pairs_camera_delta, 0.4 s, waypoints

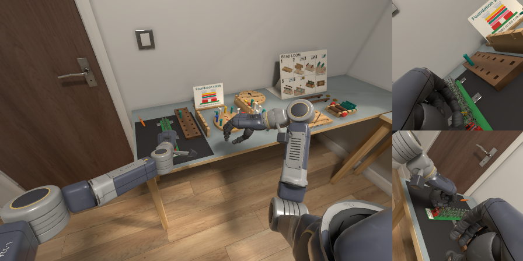R 132 33 614, -32 63 71, -87 -49 4, 14, tips 15 32 124, 21 62 126, 3 62 125, -13 62 122, -27 64 110. L -106 61 765, -3 33 94, 5 94 -33, 0, tips 18 -40 106, 19 -51 107, 6 -45 63, -10 -43 56, -22 -42 51. Base. Camera 598, 0 -76 -65

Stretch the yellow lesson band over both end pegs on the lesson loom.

R: position x=-1 y=+0 z=-1 rotation rx=-0.1 ry=-0.3 rz=-0.7 grip=-1 thumb thumb_x=+0 thumb_y=+1 thumb_z=+0 index index_x=+0 index_y=+0 index_z=+0 middle middle_x=+0 middle_y=+0 middle_z=+0 ring ring_x=+0 ring_y=+0 ring_z=+0 little little_x=+0 little_y=+0 little_z=+0 | L: position x=+0 y=+2 z=+3 rotation rx=+3.0 ry=-0.2 rz=+0.0 thumb thumb_x=+1 thumb_y=-6 thumb_z=-3 index index_x=+1 index_y=+6 index_z=-3 middle middle_x=+0 middle_y=+0 middle_z=+0 ring ring_x=-1 ring_y=+1 ring_z=+0 little little_x=+0 little_y=+0 little_z=+0 | base forward=+1 left=+0 turn_left=+0.0
